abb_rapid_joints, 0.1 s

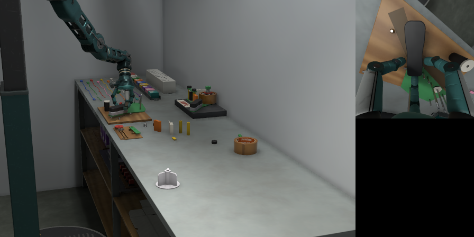R joints -44 36 38 -24 -101 -48, 404 272 859, -8 7 -99, -3 100 7, 47, tips 0 -32 152, 28 16 153, -27 16 153. Torso joints 820. Base. Camera -117 -2298 1526, 29 92 -27, 95 -30 0
MoveAbsJ [-43.9,36.2,37.8,-24.0,-101.4,-48.4], vmax, fine, tool0;
g_MoveTo 47.2;
Set_thumb [0.0,-32.1,152.3];
Set_index [27.6,16.0,152.6];
Set_middle [-27.4,15.8,152.9];
Set_torso [820.4];
Set_base [0.0,0.0,0.0];

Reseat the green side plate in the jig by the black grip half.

MoveAbsJ [-44.0,36.1,37.9,-24.0,-101.5,-48.4], vmax, fine, tool0;
g_MoveTo 40.3;
Set_thumb [0.0,-28.6,152.3];
Set_index [23.6,13.5,152.6];
Set_middle [-23.4,13.3,152.9];
